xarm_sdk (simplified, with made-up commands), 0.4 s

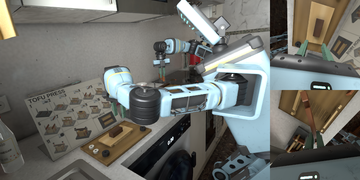R 486 -188 191, -1 0 -100, -84 -55 1, 11. L 533 315 117, -1 0 -100, 99 -15 -1, 46. Base. Camera 70 908 459, 49 -82 -29, -87 -48 -11
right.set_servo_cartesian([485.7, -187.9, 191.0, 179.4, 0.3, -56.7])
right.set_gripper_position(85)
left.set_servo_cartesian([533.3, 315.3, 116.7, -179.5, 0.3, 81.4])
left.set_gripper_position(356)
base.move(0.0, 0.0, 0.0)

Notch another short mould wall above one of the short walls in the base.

right.set_servo_cartesian([485.5, -78.5, 221.2, 179.8, 0.2, -37.0])
right.set_gripper_position(1)
left.set_servo_cartesian([539.6, 354.9, 116.7, -179.5, 0.3, 82.4])
base.move(-0.1, 0.0, 0.0)
